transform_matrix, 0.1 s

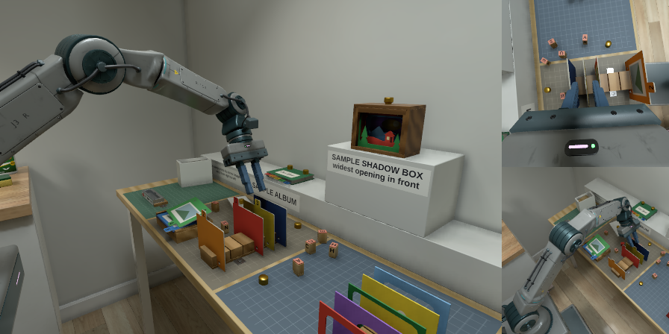R 699 15 154, 4 -49 -87, -100 -5 -2, 27. Base. Camera 317 -604 408, 49 83 -26, 86 -52 -2
matrix: 0.034 -0.999 0.037 0.699 -0.873 -0.048 -0.486 0.015 0.487 -0.016 -0.873 0.154; gripper: 0.027
base: 0.000 0.000 0.000

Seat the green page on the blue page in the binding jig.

matrix: -0.164 -0.986 0.011 0.680 -0.898 0.145 -0.415 0.038 0.408 -0.078 -0.910 0.171; gripper: 0.049
